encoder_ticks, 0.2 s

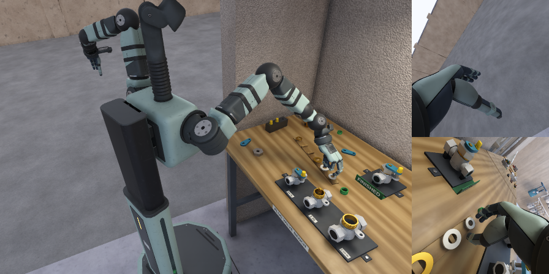R joints 119 1 -21 88 24 -32 80, 487 -457 49, 0 -1 -100, -26 -97 1, 37, tips 13 15 104, 20 65 105, 5 65 105, -8 34 55. L joints 167 10 -115 111 -43 -23 -7, 74 630 319, 0 3 -100, -31 -95 -2, 81, tips 13 10 103, 18 -89 104, 3 -89 105, -11 -90 102. Torso joints 718. Base. Camera -384 -748 810, 52 63 -58, 74 -67 -7
3405,2061,1812,3050,2323,1679,2960,37,13,15,104,20,65,105,5,65,105,-8,34,55,3951,2164,741,3312,1563,1789,1967,81,13,10,103,18,-89,104,3,-89,105,-11,-90,102,718,0,0,2048

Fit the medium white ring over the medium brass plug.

3398,2073,1807,3044,2316,1691,2953,38,13,14,104,20,64,105,5,65,105,-8,34,55,3950,2163,740,3313,1563,1788,1967,81,13,10,103,18,-89,104,3,-89,105,-11,-90,102,718,0,0,2048
